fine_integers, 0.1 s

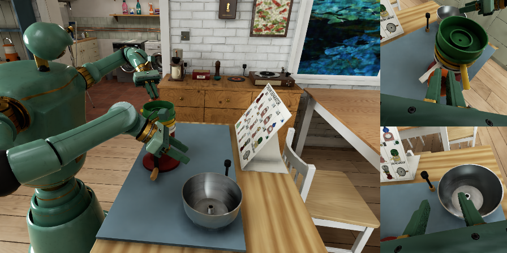R 654 -209 204, 78 14 -60, 17 -99 0, 50. L 484 128 269, 46 -64 -61, -81 -58 0, 10. Base. Camera 720 -783 593, -8 89 -45, 100 9 1
65400,-20923,20356,-27335,-2329,-13566,5026,48426,12769,26894,22312,-11433,10908,1009,0,0,0

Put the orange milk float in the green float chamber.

65392,-20935,20319,-27338,-2330,-13559,5026,52184,12330,30359,22303,-11414,10940,685,2,7,0
